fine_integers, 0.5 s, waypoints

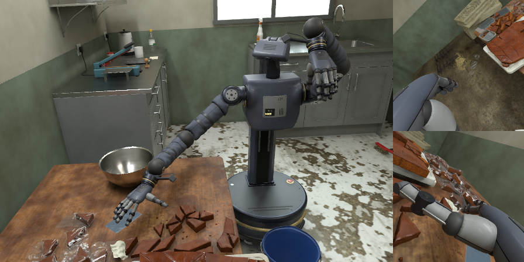R 647 -662 632, 36 -14 -92, 77 -52 38, 96, tips 123 24 43, 23 120 118, 4 153 102, -17 145 98, -38 124 84. L 606 -5 1109, 0 0 -100, -100 0 0, 96, tips 15 12 123, 21 -106 124, 4 -106 125, -13 -107 122, -28 -104 102. Camera 1585 -420 1433, -91 0 -42, 2 100 -5
64669,-66218,63209,24777,13418,3633,9600,12263,2363,4289,2277,11981,11765,443,15340,10192,-1747,14492,9760,-3838,12360,8445,60621,-502,110914,-22215,22205,5,9600,1508,1197,12309,2108,-10565,12424,399,-10619,12530,-1253,-10690,12154,-2813,-10437,10222

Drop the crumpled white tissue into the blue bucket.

68474,-69201,58542,24103,13068,4056,9600,12267,2389,4318,2284,11998,11768,444,15341,10191,-1737,14462,9819,-3834,12358,8449,60614,-468,110914,-22224,22206,14,9600,1508,1197,12309,2108,-10565,12424,399,-10619,12530,-1252,-10690,12154,-2813,-10437,10222
